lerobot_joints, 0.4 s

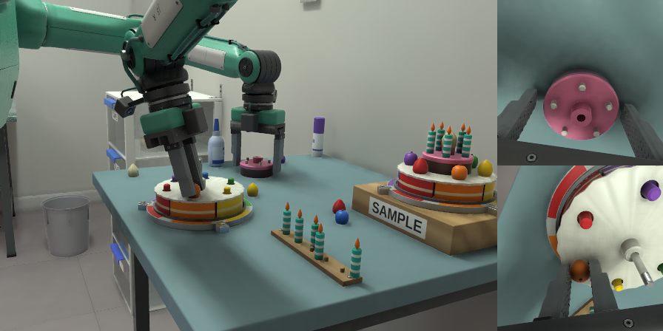R joints 106 38 -118 139 -107 81 -39, 404 -177 61, 22 -18 -96, 63 77 0, 21. L joints 85 27 -96 91 85 -82 -75, 609 87 24, 0 0 -100, 64 -77 0, 91. Torso joints 559. Camera 248 -854 260, 33 91 -23, 94 -34 3
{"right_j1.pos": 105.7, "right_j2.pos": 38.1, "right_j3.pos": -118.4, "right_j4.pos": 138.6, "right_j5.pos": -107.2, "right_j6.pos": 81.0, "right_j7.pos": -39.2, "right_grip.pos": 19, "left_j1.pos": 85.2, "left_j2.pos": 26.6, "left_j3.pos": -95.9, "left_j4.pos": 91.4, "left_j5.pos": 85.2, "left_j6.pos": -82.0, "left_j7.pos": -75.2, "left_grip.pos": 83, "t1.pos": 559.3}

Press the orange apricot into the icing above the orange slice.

{"right_j1.pos": 105.8, "right_j2.pos": 38.1, "right_j3.pos": -118.3, "right_j4.pos": 138.5, "right_j5.pos": -106.5, "right_j6.pos": 81.0, "right_j7.pos": -39.6, "right_grip.pos": 32, "left_j1.pos": 85.3, "left_j2.pos": 26.7, "left_j3.pos": -95.8, "left_j4.pos": 91.5, "left_j5.pos": 85.3, "left_j6.pos": -82.2, "left_j7.pos": -75.2, "left_grip.pos": 51, "t1.pos": 558.8}
